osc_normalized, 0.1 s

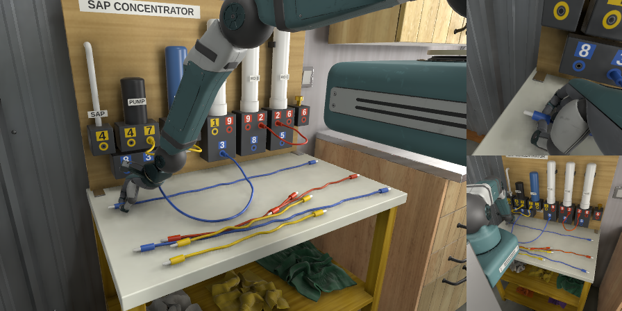R 665 361 -3, 6 51 -86, 99 -11 0, 2, tips 18 35 106, 18 59 107, 6 43 73. Camera -136 478 404, 82 -48 -32, -51 -86 1

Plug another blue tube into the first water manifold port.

[-0.002, -0.002, 0.010, 0.007, 0.014, -0.013, 1.00, 0.001, 0.018, -0.010, 0.002, -0.013, -0.010, 0.000, 0.000, 0.000]
